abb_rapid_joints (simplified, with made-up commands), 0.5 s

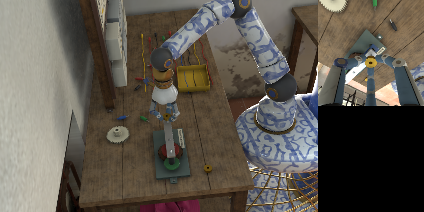R joints 57 32 74 103 -33 71 -158, 482 -13 127, 0 0 -100, -100 -10 0, 24, tips 0 -21 146, 17 10 146, -17 10 146. Torso joints 398. Base. Camera 605 931 1037, -8 -74 -67, -98 18 -8
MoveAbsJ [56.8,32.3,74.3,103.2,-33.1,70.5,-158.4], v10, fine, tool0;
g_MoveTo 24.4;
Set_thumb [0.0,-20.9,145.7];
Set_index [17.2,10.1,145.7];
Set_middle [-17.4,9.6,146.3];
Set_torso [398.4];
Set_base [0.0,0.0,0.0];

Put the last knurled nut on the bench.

MoveAbsJ [61.1,20.6,74.4,111.6,-22.3,64.3,-130.9], v100, fine, tool0;
g_MoveTo 9.4;
Set_thumb [0.0,-12.9,142.7];
Set_index [6.6,4.6,141.2];
Set_middle [-5.4,3.1,140.9];
Set_torso [399.4];
Set_base [-0.1,0.1,0.0];
